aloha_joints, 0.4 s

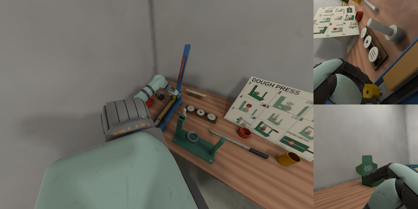R joints -17 41 7 119 58 -14 42, 429 -348 193, 64 60 -47, 76 -48 43, 81, tips 13 -10 103, 18 89 104, 3 90 105. L joints -8 42 32 91 93 -81 -51, 358 570 88, 23 28 -93, -77 64 0, 19, tips 13 -22 104, 18 -55 105, 3 -53 105. Torso joints 297. Base. Head 68 46. Camera 57 75 645, 20 64 -74, 93 -37 -7
[-0.140, 0.734, 0.560, 1.596, 1.618, -1.420, -0.887, 0.24, 0.013, -0.022, 0.104, 0.018, -0.055, 0.105, 0.003, -0.053, 0.105, -0.304, 0.715, 0.125, 2.071, 1.010, -0.247, 0.737, 1.00, 0.013, -0.010, 0.103, 0.018, 0.089, 0.104, 0.003, 0.090, 0.105, 0.297, 0.000, 0.000, 0.000, 1.194, 0.808]

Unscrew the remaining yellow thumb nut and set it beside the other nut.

[-0.154, 0.758, 0.568, 1.624, 1.639, -1.434, -0.852, 0.05, 0.015, -0.040, 0.099, 0.017, -0.041, 0.100, 0.003, -0.046, 0.103, -0.304, 0.715, 0.125, 2.071, 1.011, -0.246, 0.737, 1.00, 0.013, -0.010, 0.103, 0.018, 0.089, 0.104, 0.003, 0.090, 0.105, 0.297, 0.000, 0.000, 0.000, 1.192, 0.808]
